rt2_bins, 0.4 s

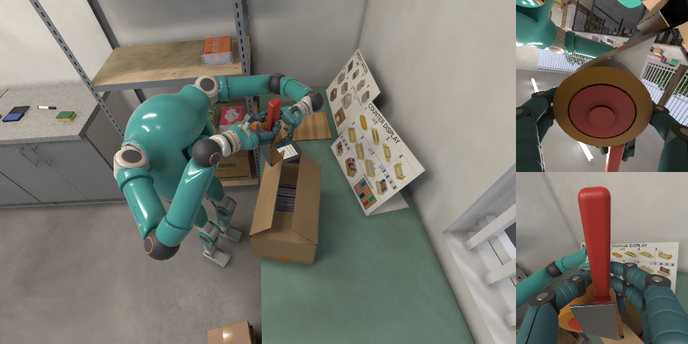R 463 3 499, 31 92 -24, 90 -37 -25, 16, tips 0 -18 144, 12 15 146, -12 15 146. L 424 45 412, -38 -93 1, 89 -37 -25, 103, tips 0 61 145, 12 -59 147, -12 -59 147. Base. Camera 738 -532 1015, -34 53 -78, 89 45 -9

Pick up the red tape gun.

0 134 116 128 132 133 124 253 128 128 128 128 128 128 128 128 128 148 176 126 136 125 132 0 128 140 128 128 117 128 128 118 128 128 128 128
